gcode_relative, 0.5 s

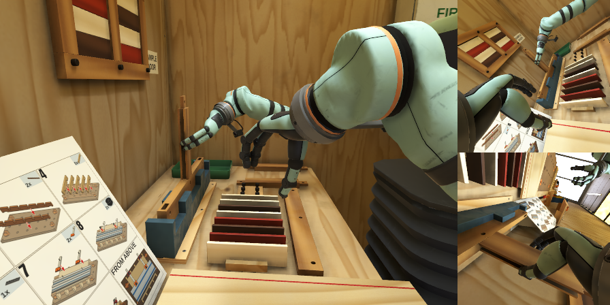R 624 -125 197, 85 11 -51, -12 99 1, 39, tips 12 12 105, 17 65 106, 3 62 105. L 432 205 227, 22 -26 -94, -60 72 -34, 59, tips 12 -4 105, 17 -75 106, 4 -75 105. Base. Camera 451 593 353, 9 -97 -24, -100 -9 -1

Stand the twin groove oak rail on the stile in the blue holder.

T1 G91 G1 X-40.2 Y-11.3 Z32.9 A2.7 B3.0 C-4.0 S59.6
T1 M100 (thumb) 0.8 -10.9 0.2
T1 M100 (index) 0.0 10.0 0.3
T1 M100 (middle) 0.9 12.4 0.3
T2 G91 G1 X-0.5 Y0.0 Z0.2 A0.0 B0.0 C0.0 S58.6
